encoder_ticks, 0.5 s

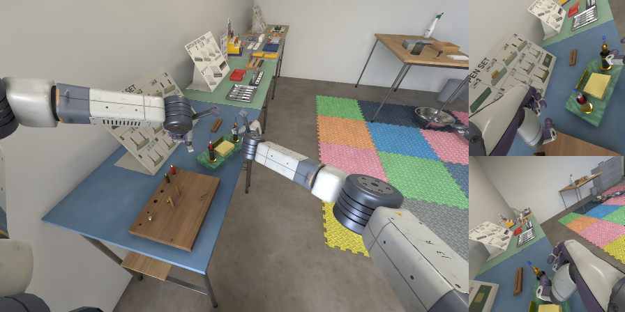R joints 70 -2 -86 53 2 -45 155, 778 128 888, 56 70 -44, 78 -63 0, 15, tips 18 25 107, 17 68 108, 6 43 74, -10 41 66, -22 39 60. L joints 111 47 -123 106 59 -71 102, 598 277 909, 3 -2 -100, -82 -57 -1, 11, tips 17 -28 106, 18 -65 108, 6 -43 75, -10 -40 66, -22 -39 60. Torso joints 632. Head 12 44. Camera 131 16 1348, 71 15 -69, 20 -98 0
2840,2031,1066,2654,2065,1542,3811,15,18,25,107,17,68,108,6,43,74,-10,41,66,-22,39,60,3313,2586,645,3255,2723,1240,3210,11,17,-28,106,18,-65,108,6,-43,75,-10,-40,66,-22,-39,60,632,2182,2545

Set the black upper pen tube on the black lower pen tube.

2840,2030,1066,2651,2065,1543,3811,16,18,25,107,17,68,108,6,43,74,-10,41,66,-21,39,60,3289,2652,645,3349,2722,1068,3415,12,17,-28,106,18,-65,108,6,-43,75,-10,-40,67,-21,-39,59,632,2182,2545
